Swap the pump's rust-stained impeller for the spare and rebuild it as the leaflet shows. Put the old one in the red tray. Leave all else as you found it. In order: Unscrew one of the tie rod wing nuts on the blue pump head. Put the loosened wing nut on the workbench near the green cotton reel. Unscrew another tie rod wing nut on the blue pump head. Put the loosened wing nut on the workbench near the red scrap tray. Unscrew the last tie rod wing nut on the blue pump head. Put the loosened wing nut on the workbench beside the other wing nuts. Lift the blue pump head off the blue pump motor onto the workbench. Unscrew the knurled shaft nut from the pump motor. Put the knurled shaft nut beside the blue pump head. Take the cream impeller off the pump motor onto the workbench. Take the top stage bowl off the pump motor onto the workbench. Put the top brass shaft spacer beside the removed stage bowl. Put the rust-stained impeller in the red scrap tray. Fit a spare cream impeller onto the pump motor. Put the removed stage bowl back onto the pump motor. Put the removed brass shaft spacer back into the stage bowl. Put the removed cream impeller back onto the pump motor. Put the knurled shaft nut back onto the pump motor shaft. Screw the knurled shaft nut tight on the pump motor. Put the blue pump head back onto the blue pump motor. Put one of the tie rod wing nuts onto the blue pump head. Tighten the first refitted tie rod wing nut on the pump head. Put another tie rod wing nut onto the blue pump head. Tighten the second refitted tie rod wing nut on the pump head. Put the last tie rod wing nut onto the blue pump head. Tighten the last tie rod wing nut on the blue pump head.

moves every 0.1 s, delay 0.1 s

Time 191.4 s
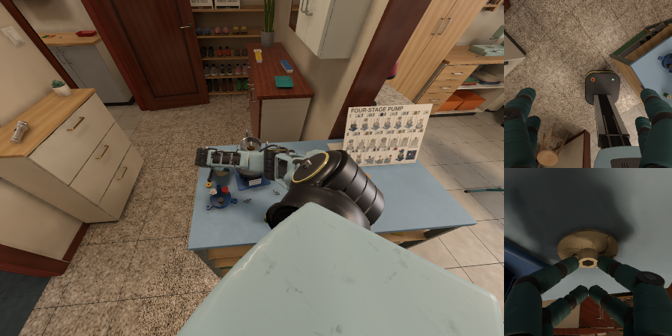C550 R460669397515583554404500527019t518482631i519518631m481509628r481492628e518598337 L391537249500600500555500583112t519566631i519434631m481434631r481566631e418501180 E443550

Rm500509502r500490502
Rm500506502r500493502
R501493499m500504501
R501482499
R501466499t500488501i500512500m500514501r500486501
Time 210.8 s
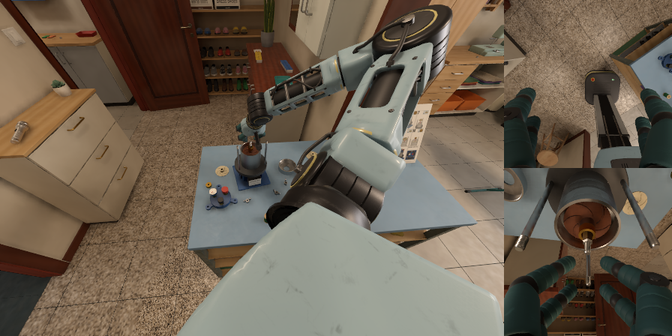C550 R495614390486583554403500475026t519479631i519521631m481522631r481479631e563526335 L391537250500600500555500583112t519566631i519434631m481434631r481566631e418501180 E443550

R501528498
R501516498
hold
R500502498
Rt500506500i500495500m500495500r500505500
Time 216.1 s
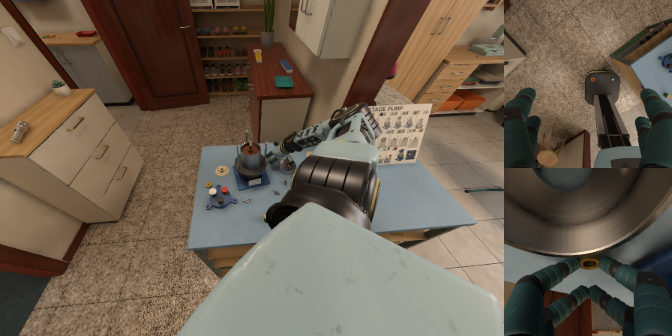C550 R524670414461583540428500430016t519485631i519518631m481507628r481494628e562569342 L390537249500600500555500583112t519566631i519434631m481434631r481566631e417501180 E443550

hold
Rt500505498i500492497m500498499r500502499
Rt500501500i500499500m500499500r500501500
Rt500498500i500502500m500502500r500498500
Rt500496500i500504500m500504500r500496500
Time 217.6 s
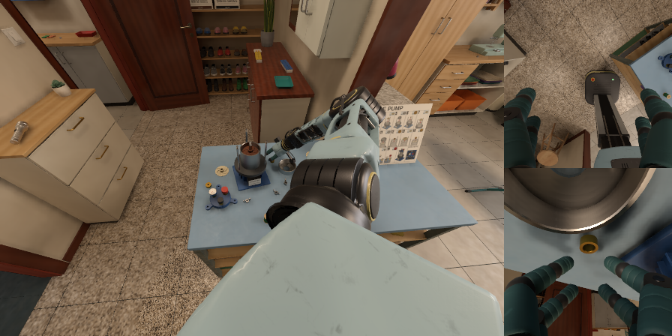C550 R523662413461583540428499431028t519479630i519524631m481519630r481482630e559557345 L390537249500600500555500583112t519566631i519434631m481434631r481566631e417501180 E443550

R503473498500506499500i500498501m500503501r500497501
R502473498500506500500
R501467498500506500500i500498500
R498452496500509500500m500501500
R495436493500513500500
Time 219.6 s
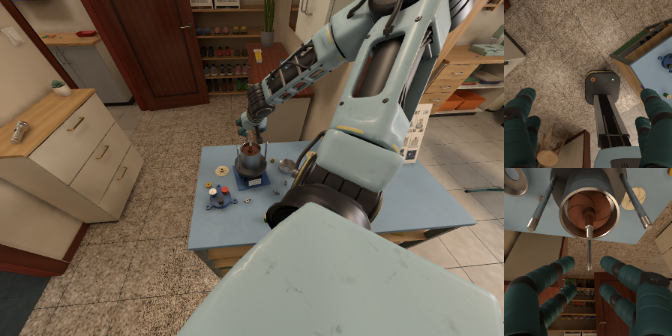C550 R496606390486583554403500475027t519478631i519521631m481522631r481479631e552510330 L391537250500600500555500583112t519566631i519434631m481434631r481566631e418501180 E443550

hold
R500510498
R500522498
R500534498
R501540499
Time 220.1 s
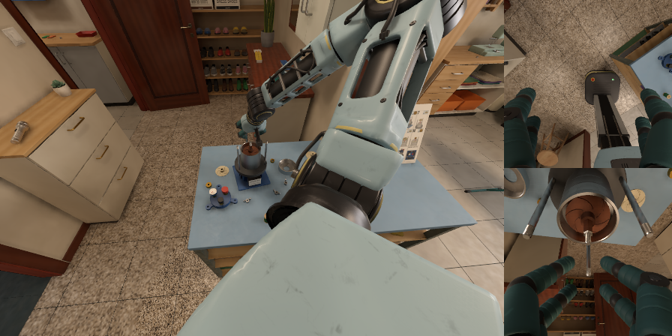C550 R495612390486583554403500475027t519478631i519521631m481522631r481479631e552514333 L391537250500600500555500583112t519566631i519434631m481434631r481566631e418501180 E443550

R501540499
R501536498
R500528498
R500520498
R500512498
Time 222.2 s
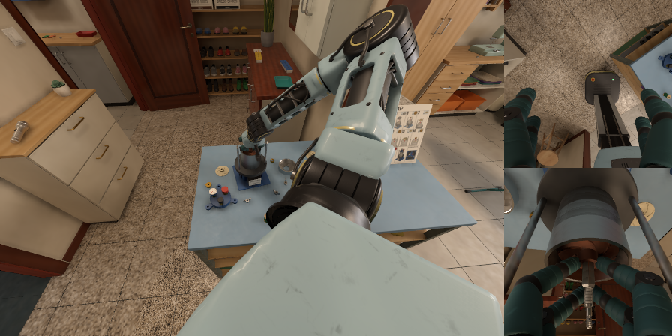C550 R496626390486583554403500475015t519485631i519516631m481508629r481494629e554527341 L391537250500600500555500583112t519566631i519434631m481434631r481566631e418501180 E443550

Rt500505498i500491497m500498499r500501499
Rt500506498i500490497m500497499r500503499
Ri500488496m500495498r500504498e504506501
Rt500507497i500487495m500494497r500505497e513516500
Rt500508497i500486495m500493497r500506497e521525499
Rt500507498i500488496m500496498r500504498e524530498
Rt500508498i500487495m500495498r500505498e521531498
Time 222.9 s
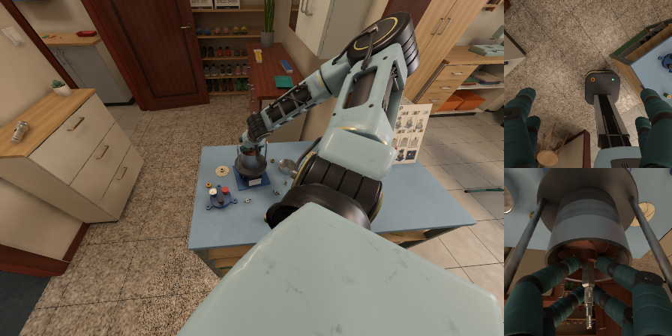C550 R496627390486583554403500475014t519485630i519516631m481507629r481495628e558530341 L391537250500600500555500583112t519566631i519434631m481434631r481566631e418501180 E443550

Rt500507498i500488496m500496498r500504498e520530497
Rt500504499i500492497m500499500r500501500e516528497
Rt500503499i500493498m500501501r500499501e514526497
Rm500501500e512523497
Ri500491497m500499499r500501499e508521498
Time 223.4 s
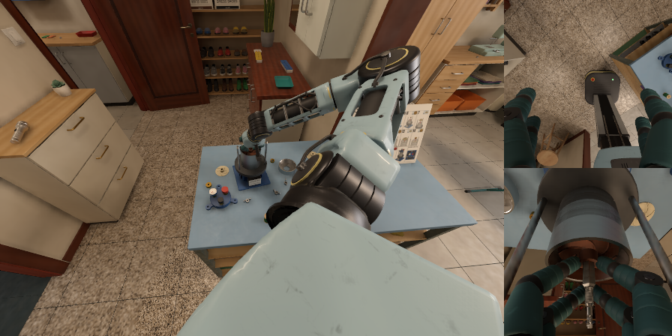C550 R496626390486583554403500475015t519485631i519516631m481508629r481494629e565540339 L391537250500600500555500583112t519566631i519434631m481434631r481566631e418501180 E443550

Ri500492498m500500499r500501500e507519498
Rt500505498i500491497m500498499r500502499
Rt500506498i500489496m500497499r500503499
R500500499t500505498i500491497m500498499r500502499
Rt500504499i499492498m500499500r500501500
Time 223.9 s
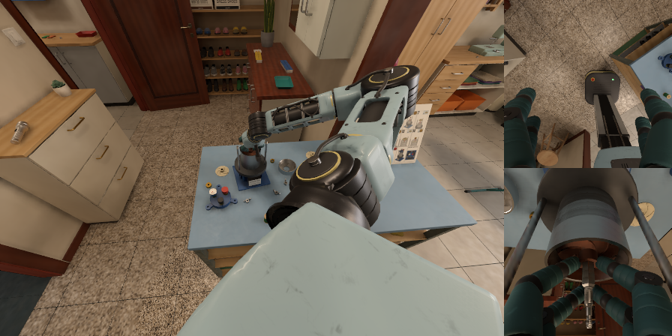C550 R495627390486583554403500475015t519485631i519516631m481508629r481494629e568547338 L391537250500600500555500583112t519566631i519434631m481434631r481566631e417501180 E443550

Rt500505498i499491497m500498499r500502499
Rt500506498i499490497m500497499r500503499
Rt500507498i499489496m500495498r500504498
Rt500508497i499487495r500505497
R500494499i499486495m500493497r500506497
R500487499i499486495m500494497
R500474499i499488495m500496498r500504498e506496494
R501462499t500504499i499492497m500499500r500501500e509494491
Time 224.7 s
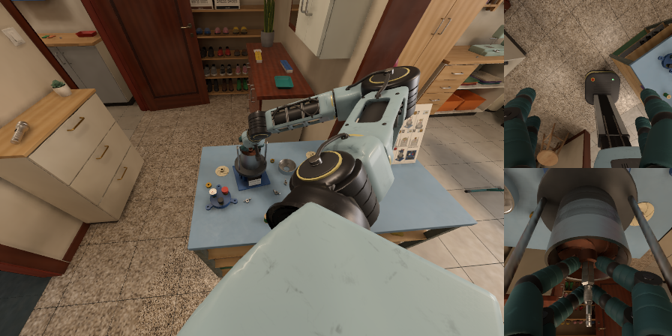C550 R495626390486583554403500475014t518485631i519515631m481507629r481495628e569547338 L391537250500600500555500583112t519566631i519434631m481434631r481566631e417501180 E443550

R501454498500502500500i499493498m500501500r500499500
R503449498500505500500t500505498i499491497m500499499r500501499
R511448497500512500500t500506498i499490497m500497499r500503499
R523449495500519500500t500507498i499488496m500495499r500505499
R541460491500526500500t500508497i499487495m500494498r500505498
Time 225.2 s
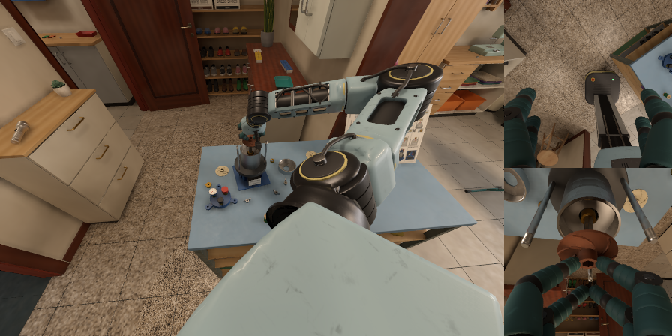C550 R497607390490583555402500482015t518485631i519516631m481508629r481494629e573543333 L391537250500600500555500583112t519566631i519434631m481434631r481566631e418501180 E443550

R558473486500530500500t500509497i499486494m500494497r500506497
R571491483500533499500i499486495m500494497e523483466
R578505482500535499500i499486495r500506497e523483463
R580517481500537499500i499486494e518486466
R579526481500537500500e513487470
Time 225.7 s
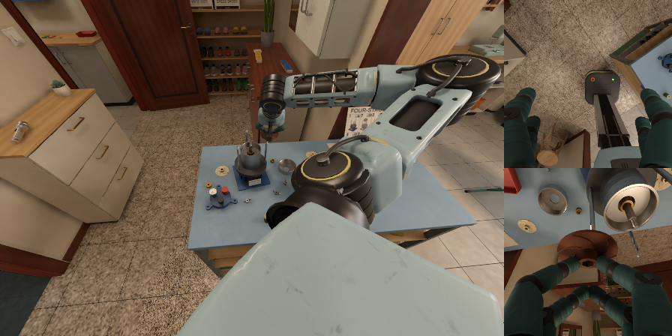C550 R521600385512583555402499522014t518485631i519515631m481507629r481495629e582536320 L391537250500600500555500583112t519566631i519434631m481434631r481566631e417501180 E443550

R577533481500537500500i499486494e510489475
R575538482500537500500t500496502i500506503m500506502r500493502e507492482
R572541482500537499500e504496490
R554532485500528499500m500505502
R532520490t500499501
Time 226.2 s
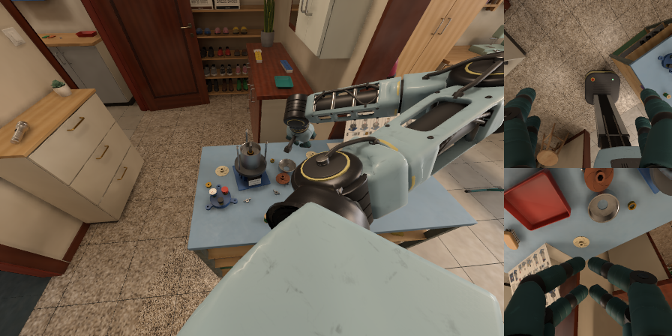C550 R550614378536583543424499565006t518488630i519511630m481511630r481490630e585533313 L390537250500600500555500583112t519566631i519434631m481434631r481566631e417501181 E443550

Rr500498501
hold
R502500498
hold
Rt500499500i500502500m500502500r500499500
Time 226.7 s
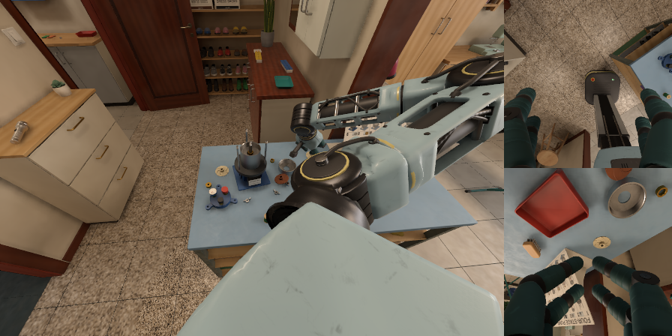C550 R556617377540583539431500572009t518487631i519512631m481512631r481487631e585533313 L390537250500600500555500583112t519566631i519434631m481434631r481566631e417501181 E443550

R496499500499494499500t500491500i500509500m500509500r500491500
R490500502498484497500
R480510504496468495500
R472525506493453493500
R466540507490441492500e491501518
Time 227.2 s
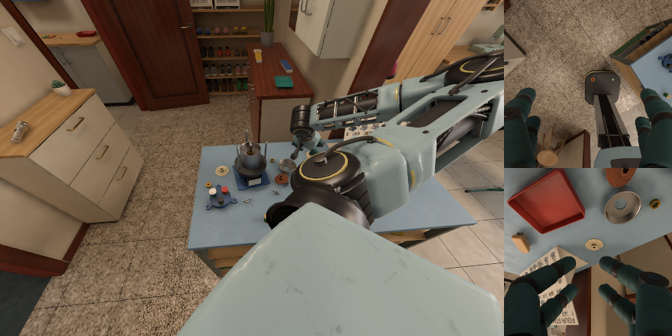C550 R551620378533583545415506552026t518479631i519521631m481521631r481479631e583532315 L390537250500600500555500583112t519566631i519434631m481434631r481566631e417501181 E443550

R464550507487434492500e487504524
R465556506484431494500e483506529
R466558504481430495500e477507535
R470557503479434497500e471509540
R474553502479439498500e467512542
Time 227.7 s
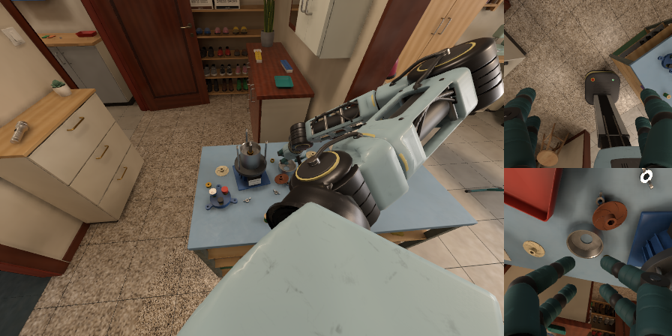C550 R536641381500592540408516463027t518478631i519521631m481521631r481478631e576534327 L390536250500600500555500583112t519566631i519434631m481434631r481566631e417501180 E443550

R478548502483450500500e467516539
R484540502489467501500e475521530
R490531501e485520519
R495519500e491513511
Re496507505
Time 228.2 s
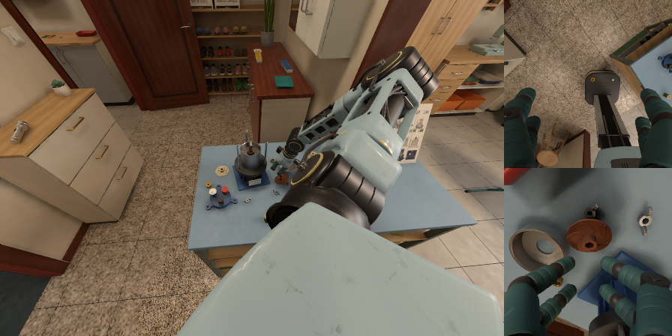C550 R530657381486597521433507426027t518478631i519521631m481521631r481478631e568540337 L390537249500600500555500583112t519566631i519434631m481434631r481566631e418501180 E443550

hold
hold
hold
R500507500
R501515501500499499500
R501520501
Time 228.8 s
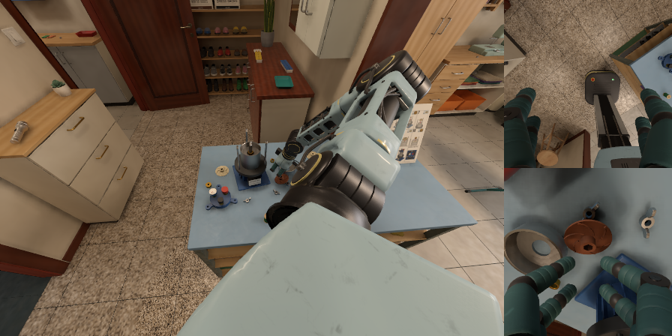C550 R530659382486597521434507425027t518478631i519521631m481521631r481478631e567542339 L390537250500600500555500583112t519566631i519434631m481434631r481566631e417501180 E443550

R501521500
R500518500500500500500
R500514499
R500508499
hold
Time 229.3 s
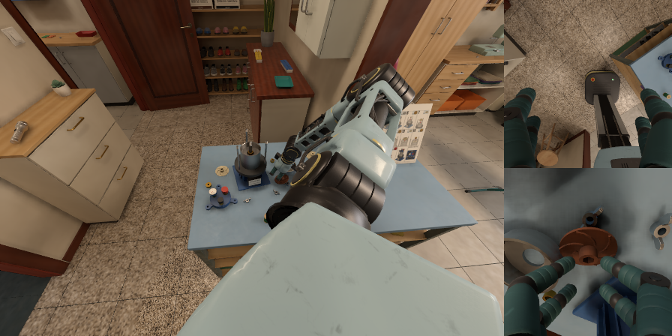C550 R530666382486597520435507424027t518478631i519521631m481521631r481478631e565548341 L390537250500600500555500583112t519566631i519434631m481434631r481566631e417501180 E443550

R500501499
Rt500505500i500496500m500496500r500505500
hold
Rt500505500m500496500r500505500
Rt500505500i500496500m500496500r500505500
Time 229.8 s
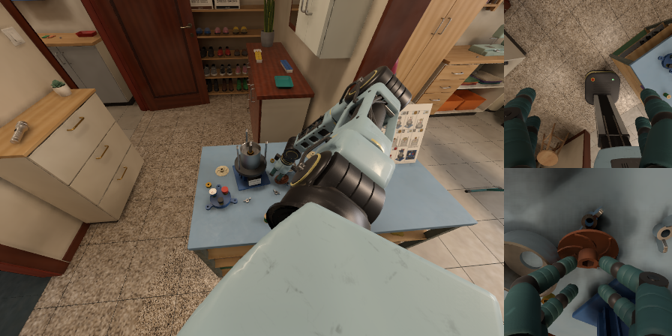C550 R530667382486597521435507425021t518482631i519519631m481519631r481481631e565549341 L390537250500600500555500583112t519566631i519434631m481434631r481566631e417501180 E443550

Ri500496500m500496500r500505500
Rt500500499i500501500m500496500
Rt500504499i500496499m500497499r500504499
Rt500507497i500490496m500492497r500508496
Rt500510496i500485494m500488495r500512494
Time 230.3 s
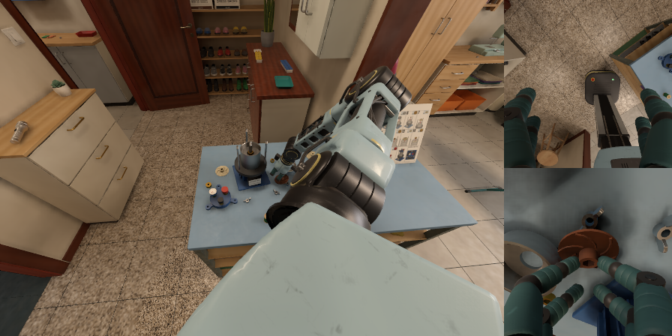C550 R530667382486597521435507425017t518484631i519518631m481514631r481487631e565549341 L390537250500600500555500583112t519566631i519434631m481434631r481566631e417501180 E443550

Rt500508497i500488495m500492496r500508496
Rt500504499i500493498m500501500r500499500
Rt500503499i500494498m500504501r500497501
hold
Rr500498501
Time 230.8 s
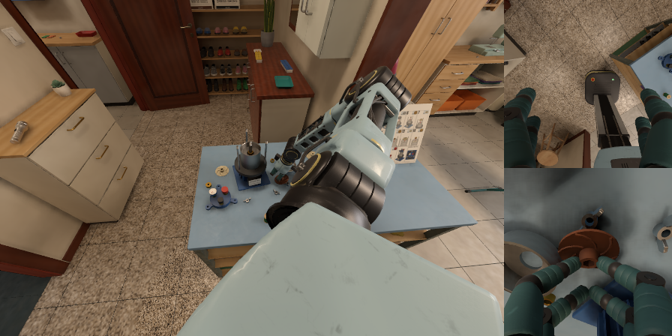C550 R530667382486597521435507425015t518485631i519517631m481509628r481493628e565549341 L390537250500600500555500583112t519566631i519434631m481434631r481566631e417501180 E443550

hold
R500498498
R500492498
R500484499
R500475499
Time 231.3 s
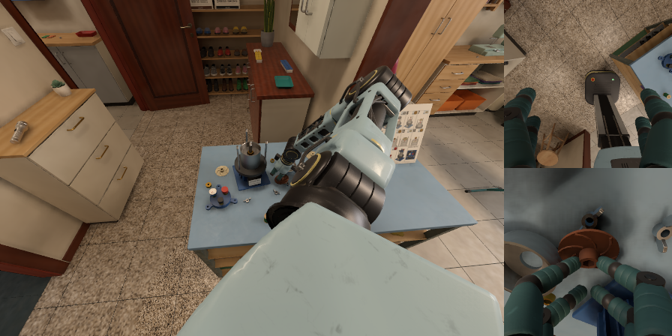C550 R530667382486597521435507425015t518485631i519517631m481511629r481491629e565548341 L390537250500600500555500583112t519566631i519434631m481434631r481566631e417501180 E443550

R501470499
R500476498
Rt500505499i500492498m500498500r500501500
Rt500506498i500491497m500497499r500503499
Rt500504499i500494498m500500501r500499500
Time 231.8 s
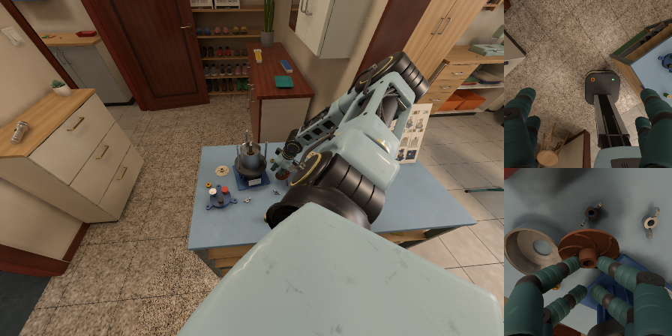C550 R530658382486597521435507425015t518485631i519517631m481510629r481491629e566542339 L390537250500600500555500583112t519566631i519434631m481434631r481566631e417501180 E443550

Rm500501500r500499500
hold
R501498498m500501500
R501493498500501500500
R502487498501504500500
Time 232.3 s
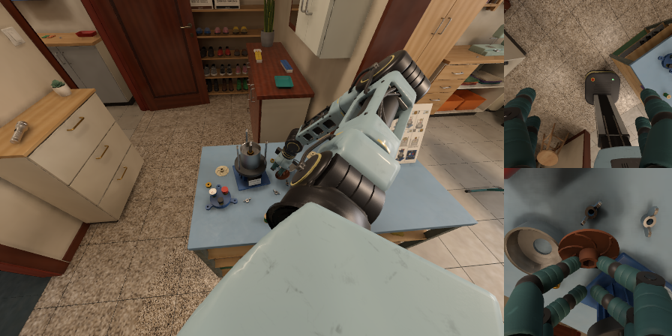C550 R530658382486597521435507425015t518485631i519517631m481510629r481491629e567541338 L390537249500600500555500583112t519566631i519434631m481434631r481566631e417501180 E443550

R510481497505515499500
R519478495511529499500
R533478492516545499500
R544480491521558500500t500505498i500492497m500499499r500501499e527498474
R552485489522566501500t500506498i500491497m500497499r500503499e525506477
